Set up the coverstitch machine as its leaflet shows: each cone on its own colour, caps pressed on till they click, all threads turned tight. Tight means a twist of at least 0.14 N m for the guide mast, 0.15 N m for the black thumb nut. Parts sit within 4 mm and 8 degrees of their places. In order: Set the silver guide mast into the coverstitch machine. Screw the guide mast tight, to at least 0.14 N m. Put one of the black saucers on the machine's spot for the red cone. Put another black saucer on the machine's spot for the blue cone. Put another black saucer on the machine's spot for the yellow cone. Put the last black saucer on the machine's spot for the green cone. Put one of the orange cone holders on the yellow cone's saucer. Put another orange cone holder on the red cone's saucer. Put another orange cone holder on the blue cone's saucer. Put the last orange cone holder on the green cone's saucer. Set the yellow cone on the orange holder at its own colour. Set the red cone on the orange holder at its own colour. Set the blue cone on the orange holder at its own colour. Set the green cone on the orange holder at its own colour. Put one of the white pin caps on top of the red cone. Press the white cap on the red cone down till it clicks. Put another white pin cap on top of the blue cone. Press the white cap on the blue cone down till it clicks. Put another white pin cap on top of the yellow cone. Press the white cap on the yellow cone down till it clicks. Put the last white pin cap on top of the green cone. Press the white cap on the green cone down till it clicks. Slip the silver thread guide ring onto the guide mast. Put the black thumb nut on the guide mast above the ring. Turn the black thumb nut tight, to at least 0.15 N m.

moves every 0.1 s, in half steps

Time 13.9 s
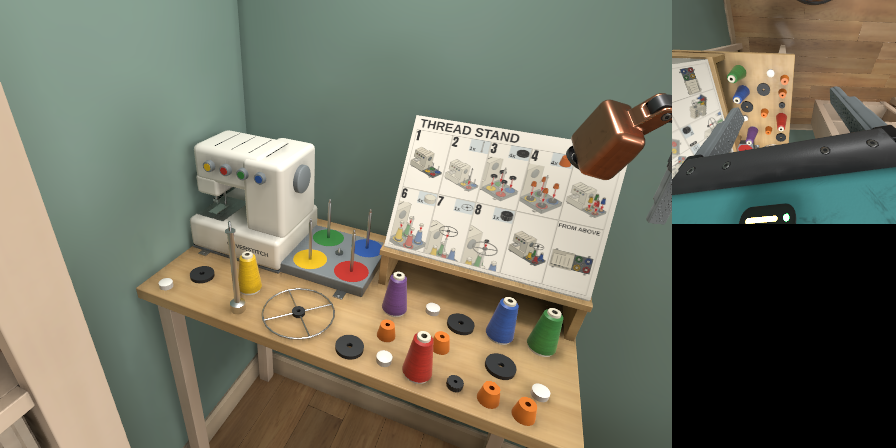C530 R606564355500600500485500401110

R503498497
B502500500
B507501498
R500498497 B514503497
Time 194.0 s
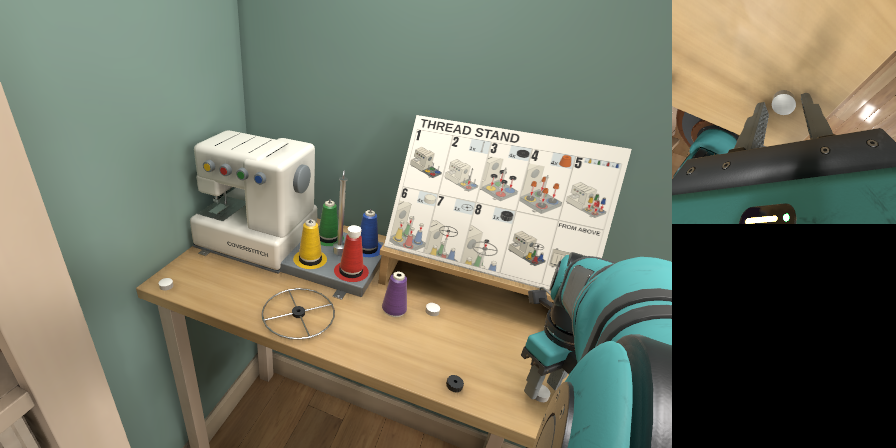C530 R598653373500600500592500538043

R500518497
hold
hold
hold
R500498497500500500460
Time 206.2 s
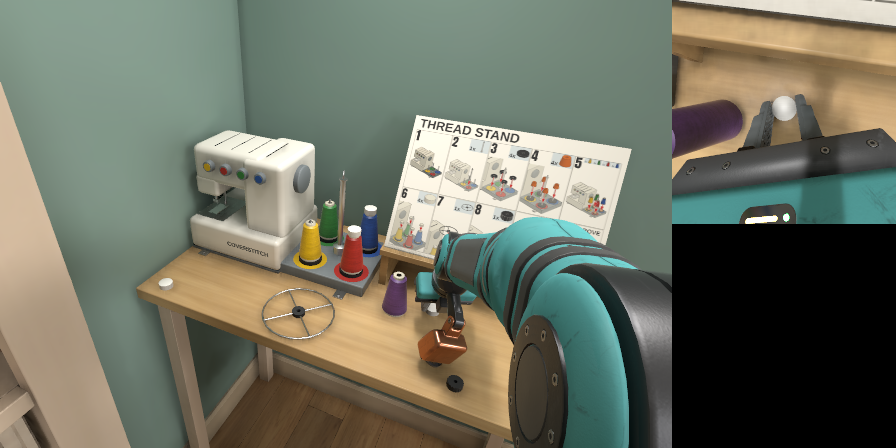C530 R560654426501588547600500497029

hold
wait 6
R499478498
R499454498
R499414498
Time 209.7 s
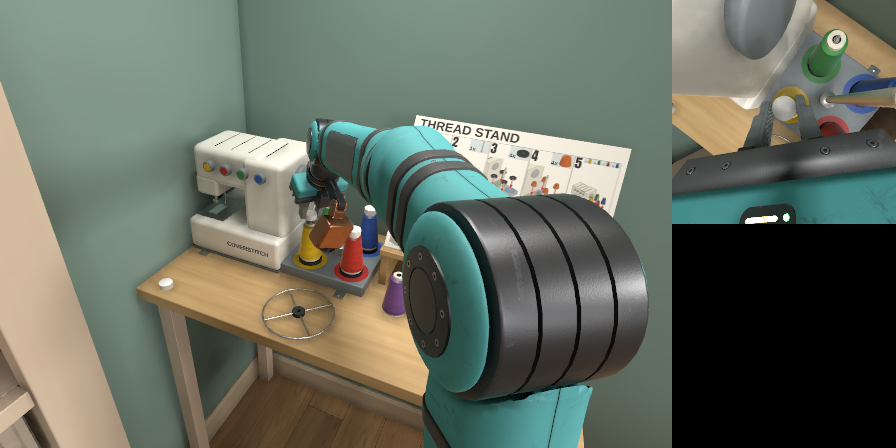C530 R490618461481589542591500541029

R503510497
R503510497
R502508499
R500506497
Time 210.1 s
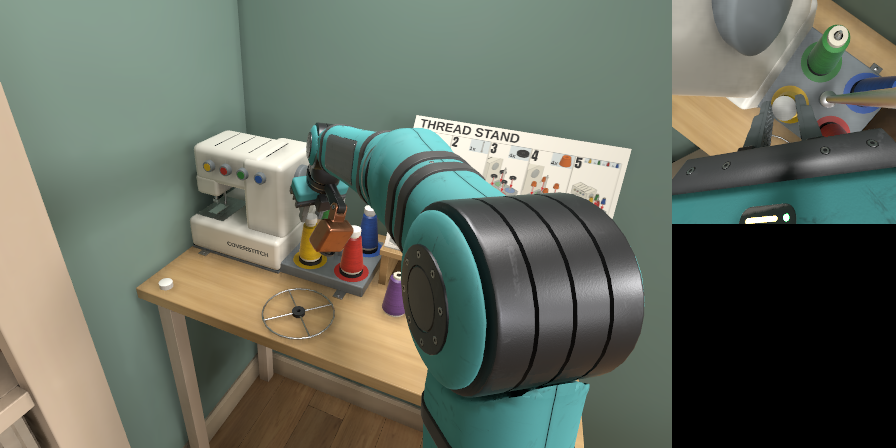C530 R490620461481589542591500541029

R500502497500500500510
hold
hold
hold
R502492499
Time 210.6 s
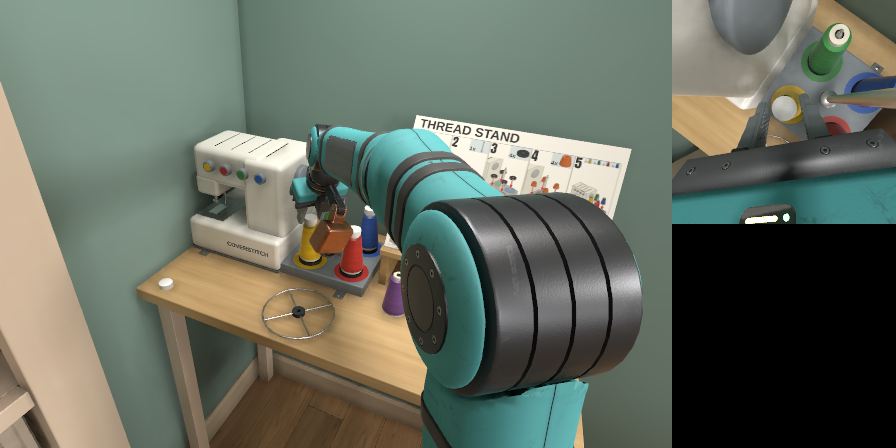C530 R490620461481589542591500541039

R498476501
R497460505
R497462505
hold
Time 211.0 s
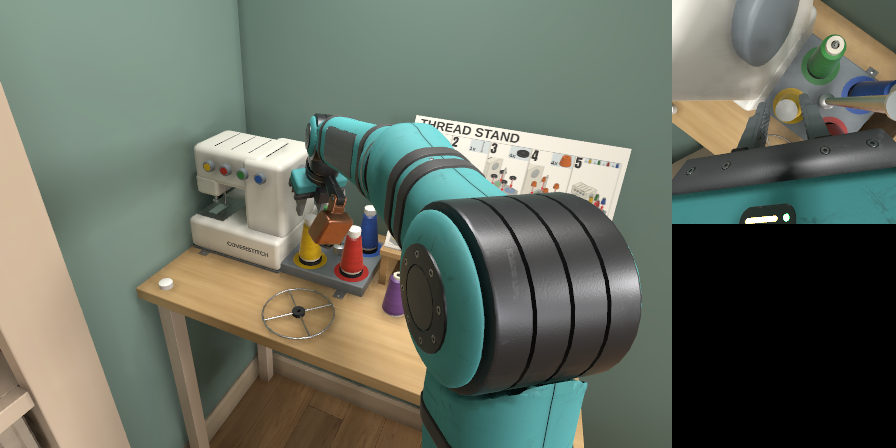C530 R490615462481589542591500541039

hold
hold
R502496496501500502461
hold
hold
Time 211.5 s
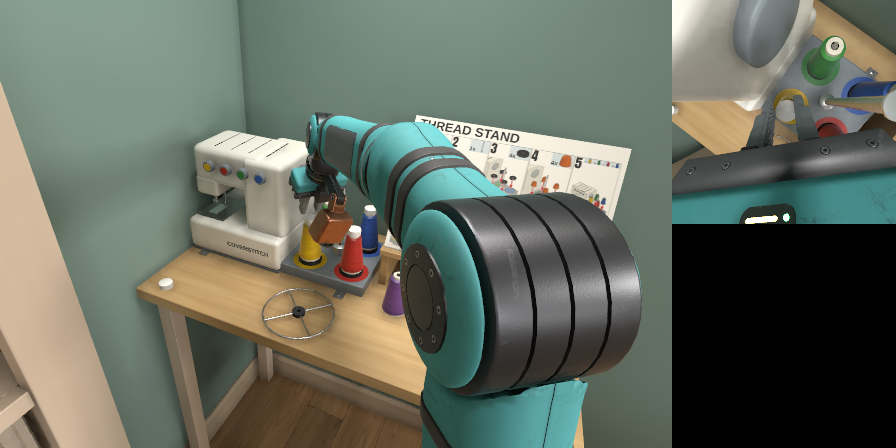C530 R490615462481589542591500541013

hold
R502500499
R502508499
R502518499
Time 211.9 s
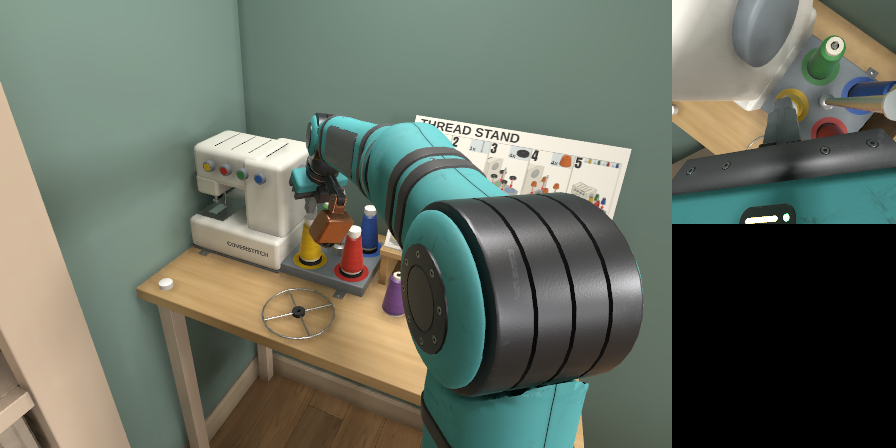C530 R490616462481589542591500541000

R500524497
R500526497
R500528497
R500532500
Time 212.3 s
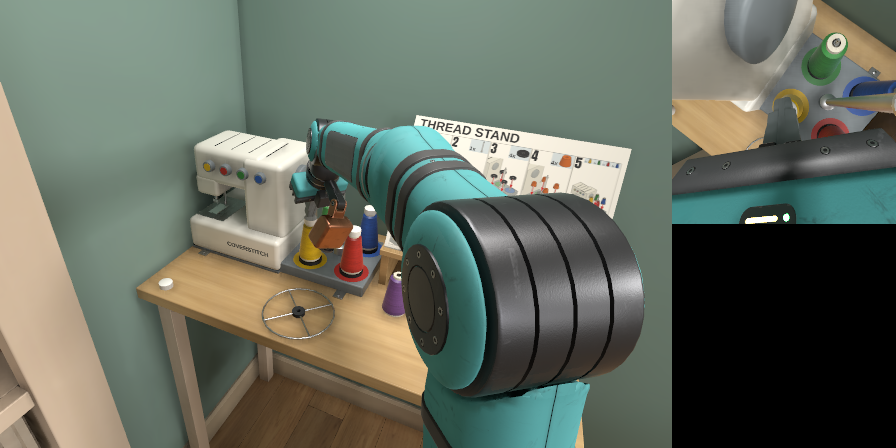C530 R490617462481588543591500541000

R500532500
hold
hold
hold
R500498497
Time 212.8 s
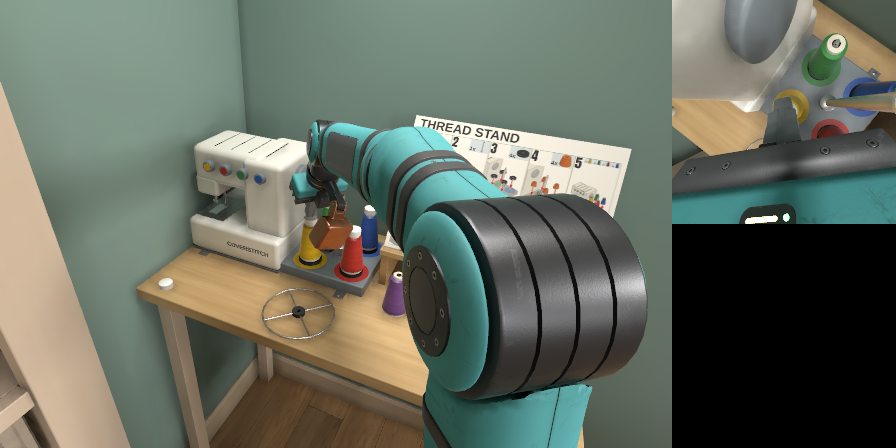C530 R490617462480588544591500541000

R496466495
R474432483494496500500
R450412464496494498540
R423440445494490500540
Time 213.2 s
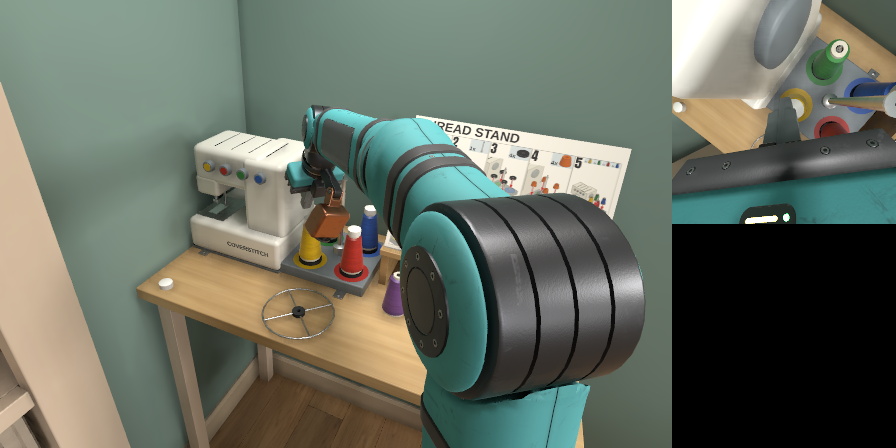C530 R486610460480589541590500543006

R407490438493488498537
R395534437492484499500
R394554439492484499500
R394562441492482499500
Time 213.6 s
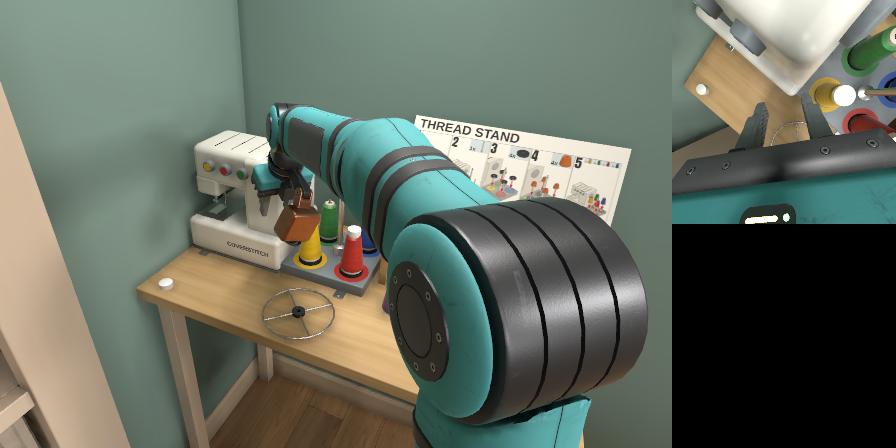C530 R469612450478591536587501550043

R395564446490480498500
R390566452490478498500
R386566464489478496500
R384566473490478498500
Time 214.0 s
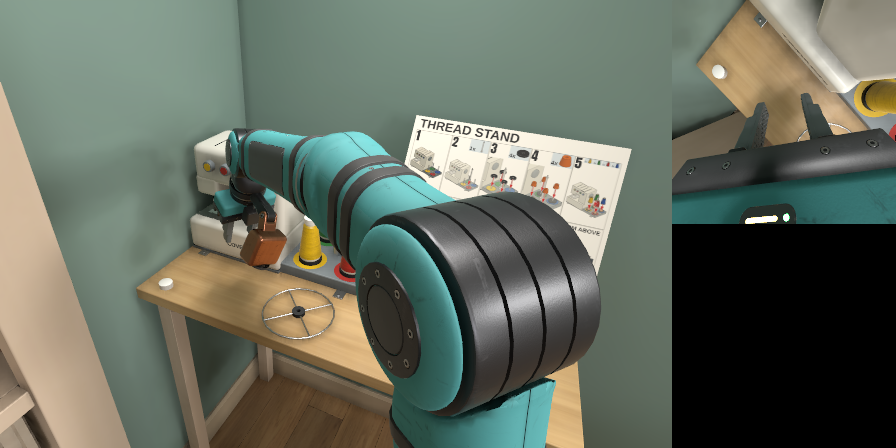C530 R450624442476593528580503559043

R384564482490480498500
R383566487490482498500
R383564493490482498500
R383566496493484498500
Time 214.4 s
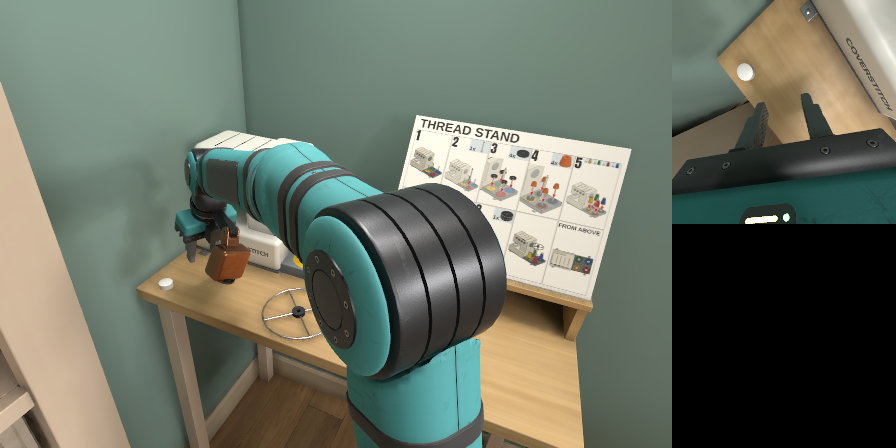C530 R430635440475595519573505568043

R385562499493486498500
R399556500496490498500
R418544500496492498500
R451526498
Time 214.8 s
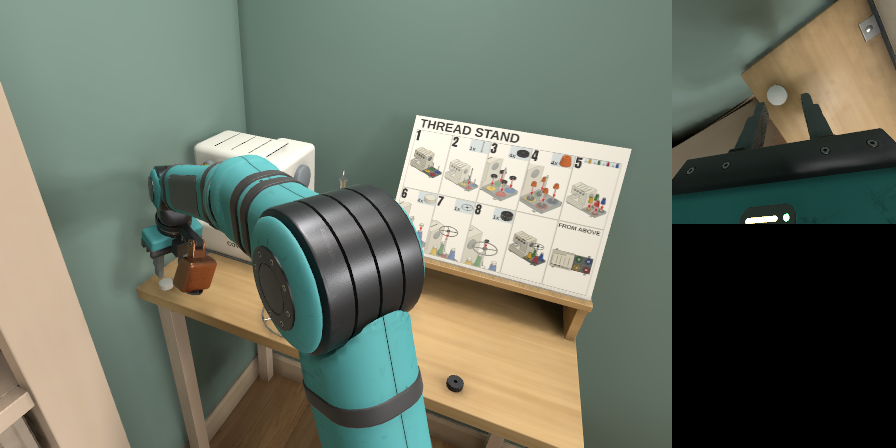C530 R412646440476596515568506573043

R476508497
hold
hold
hold
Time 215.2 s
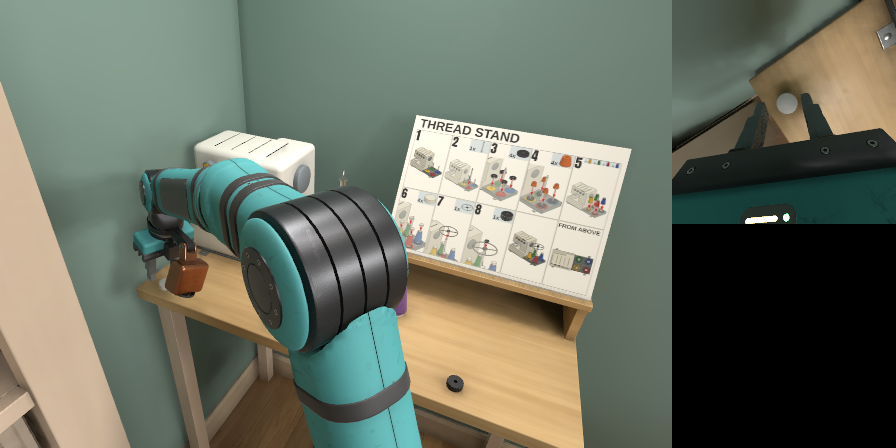C530 R409647440476596514568507573043

R502514499
R503528500
R502536499
R502532499
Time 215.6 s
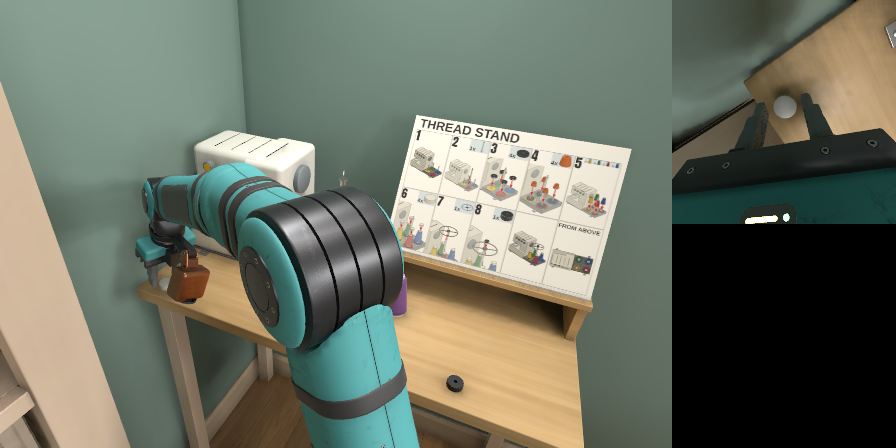C530 R409652440476596514568507573043

R500518497
hold
hold
hold
R502496499500498500460
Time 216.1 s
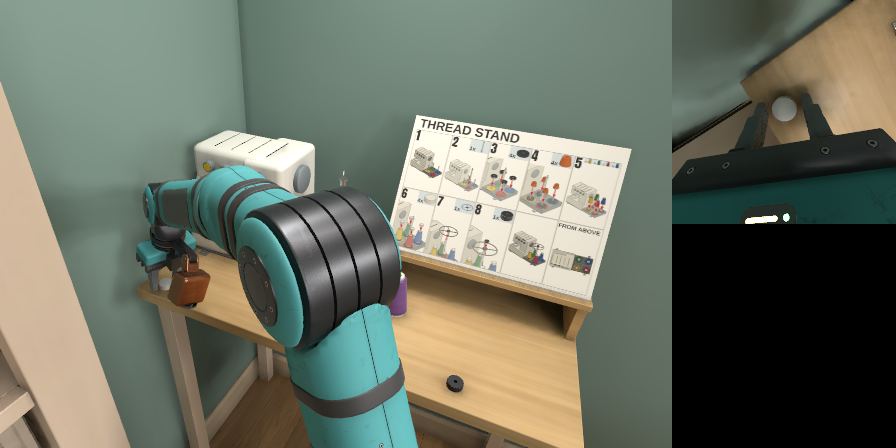C530 R409654440476596514568507573043

R502496499500498500460
R502496499500500500460
R500498497500500500490
R500498497501500502490
R500498497501500502490
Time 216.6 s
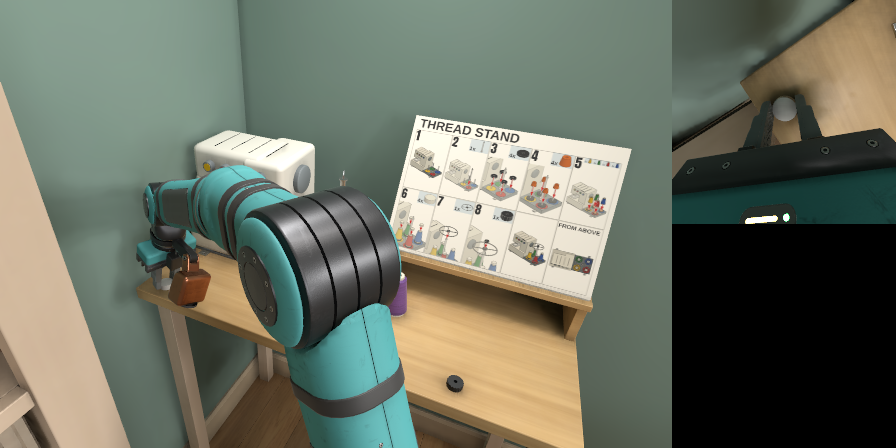C530 R409654440475596514567507574029

hold
R502498499
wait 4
R503478497
R507456496
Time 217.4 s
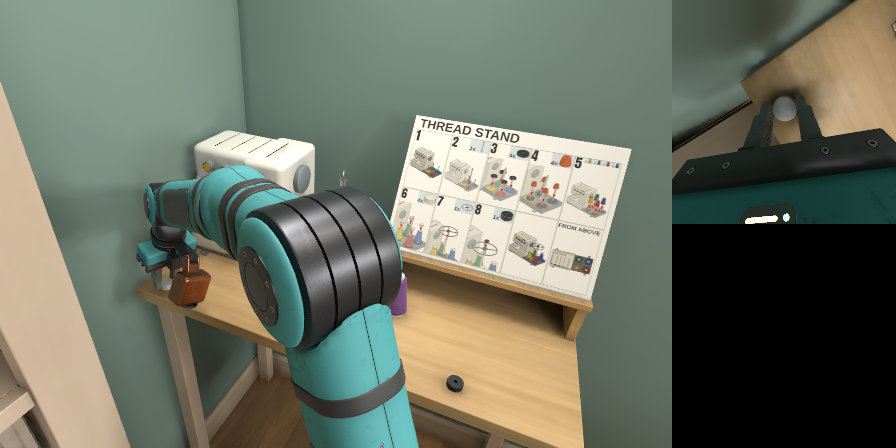C530 R409654440475596514567507574029

R530428492
R559414489
R590418485500502500500
R612430482
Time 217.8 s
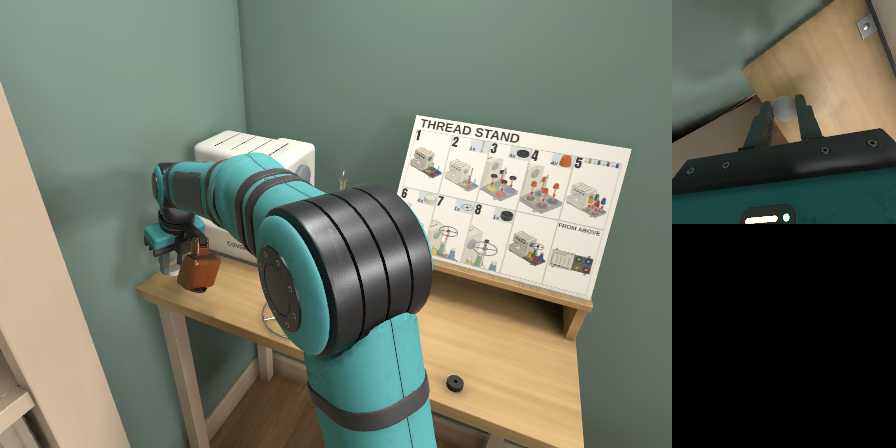C530 R417641439475596514568507573029

R623442480
R627444482
R627444485
R628444489499502498500
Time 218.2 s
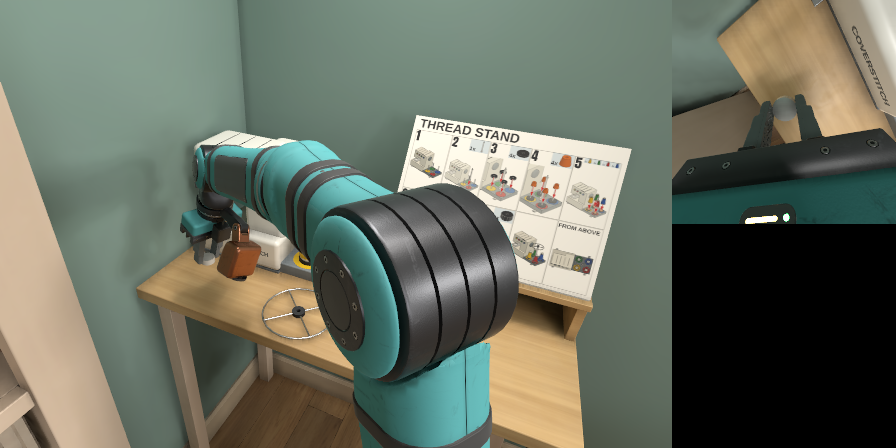C530 R439632436475596514568507573029

R628446495499504498500
R627446503
R623444520502504499500
R619444537502504499500
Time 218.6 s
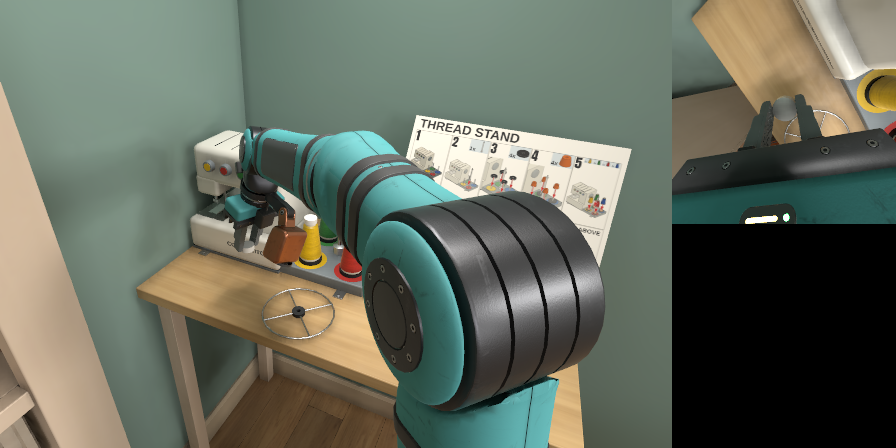C530 R460623437475596514569507572029

R611444558
R603444573
R590446589500504500500
R581446597
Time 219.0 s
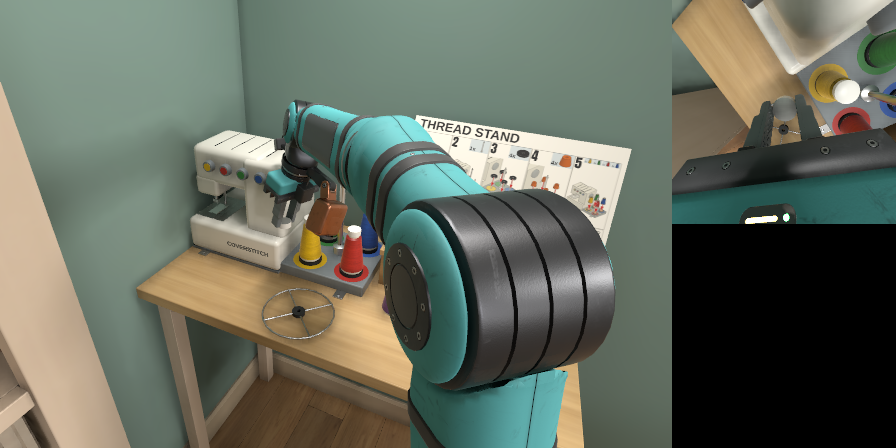C530 R478614448476596514570507571029

R575448605
R572452607502502499500
R569460610
R567472611502502499500
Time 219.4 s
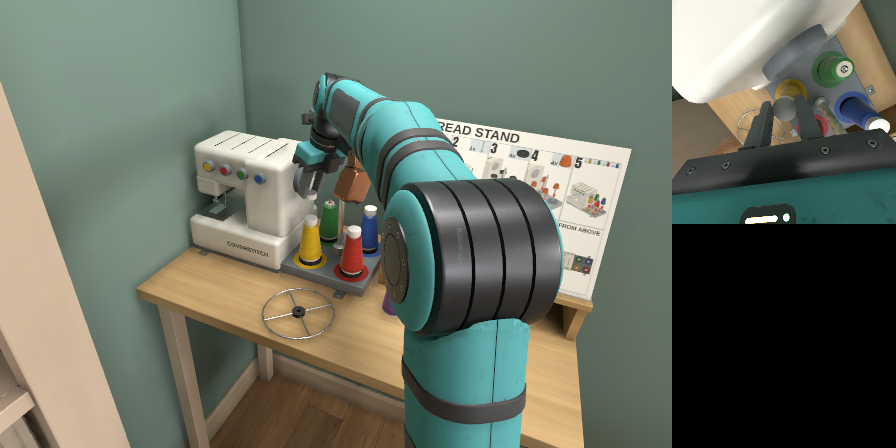C530 R491606467476596515571507570029

R562504608
R554538596
R538564565501502502500
R520570533
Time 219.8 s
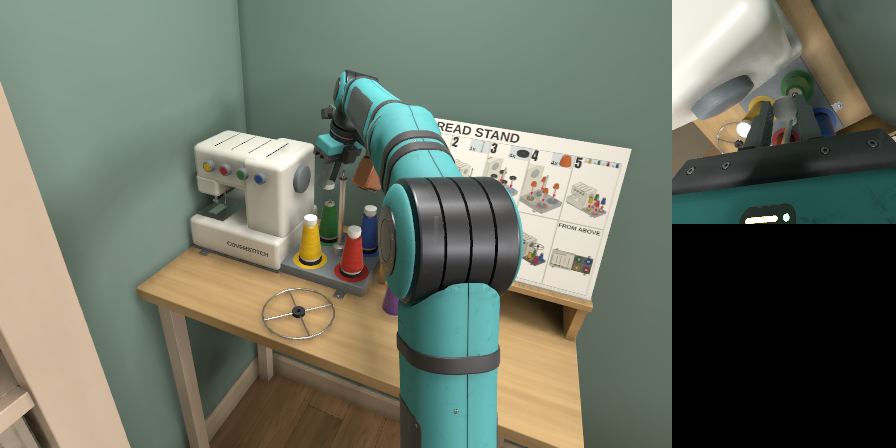C530 R500610484476596515572507569029

R507550508
hold
hold
hold
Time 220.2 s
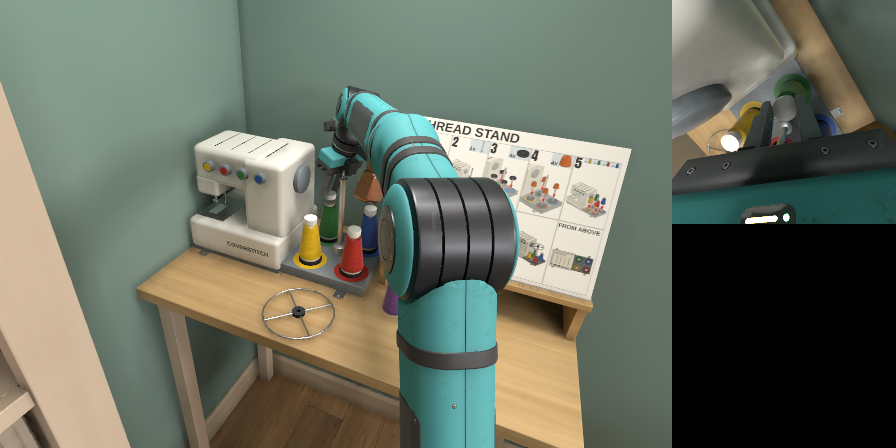C530 R501617486476596515572507569029

hold
R502500499
R502504499499500498500
R502510499
R500512497
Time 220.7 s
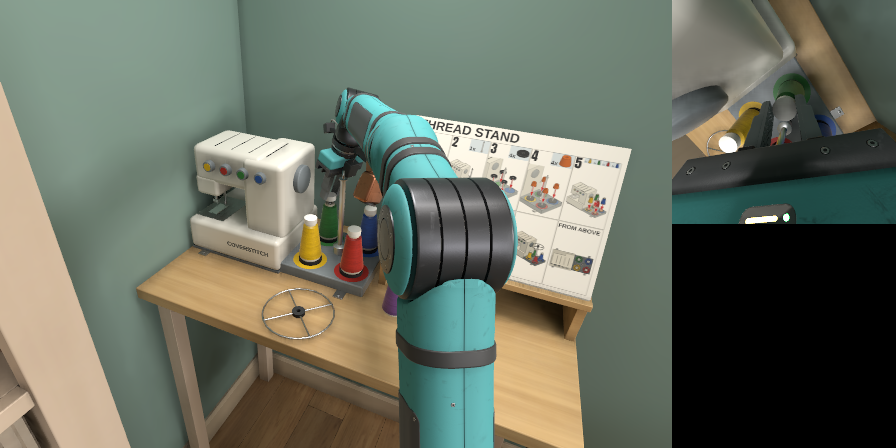C530 R501618486477596515572507569029

R500512497
R500508497
R502504499
R502500499500500500510
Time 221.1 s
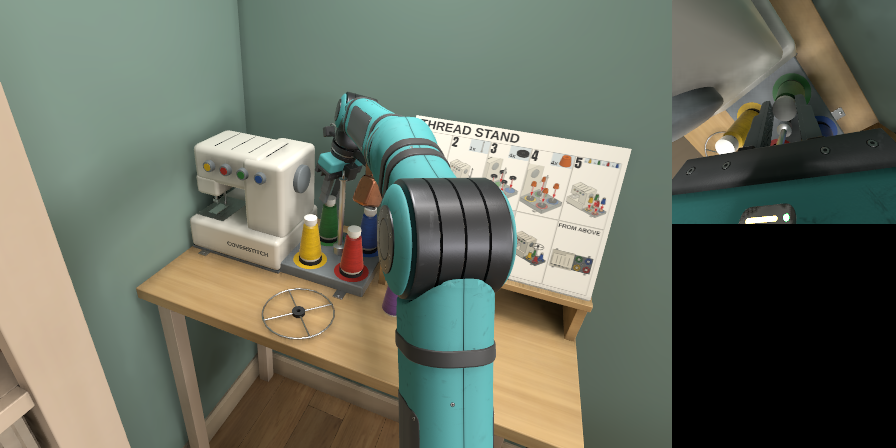C530 R501620486477596515572507569029

hold
hold
R502496496
R499492496
R495478497
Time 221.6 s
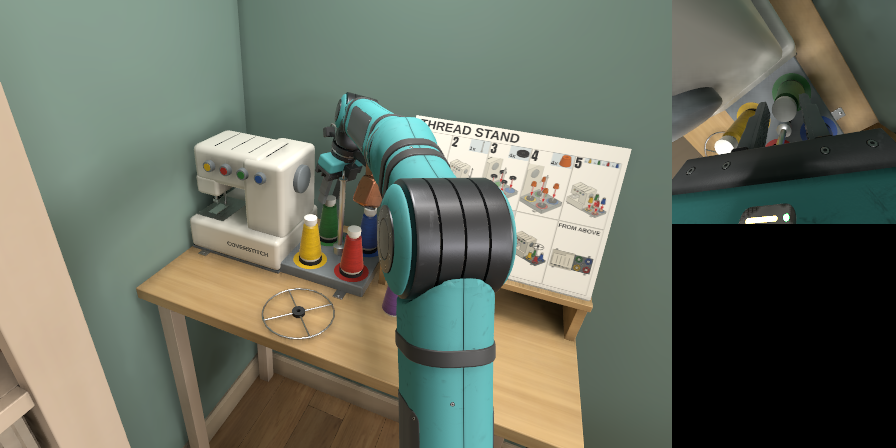C530 R501620486477596515572507569039

R492462499
R492464499
hold
hold
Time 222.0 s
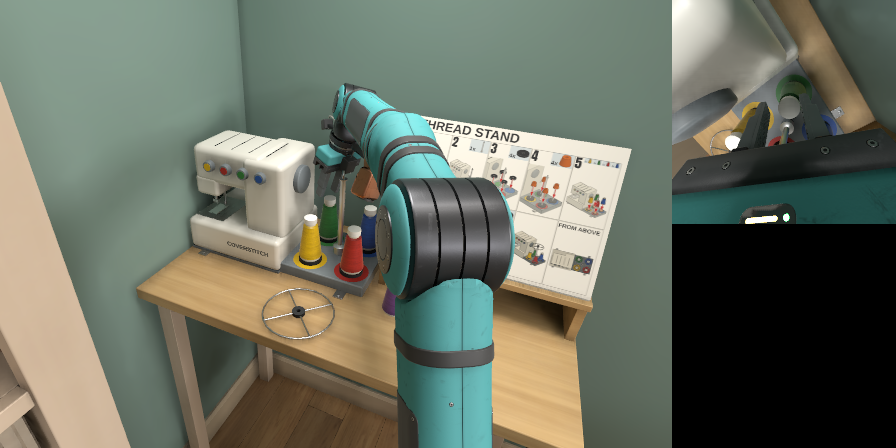C530 R499616486477596515572507569039

hold
R500496497501500502461
hold
hold
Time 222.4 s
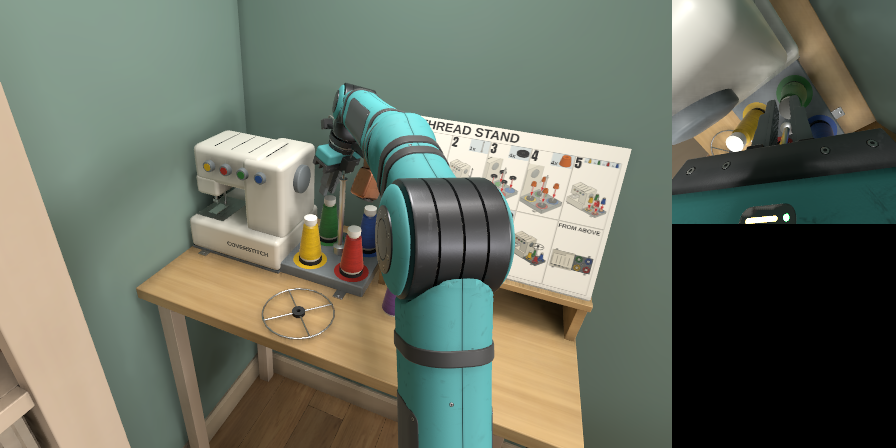C530 R499616486476596515572507569005

hold
R502498499
R502508499
R502518499
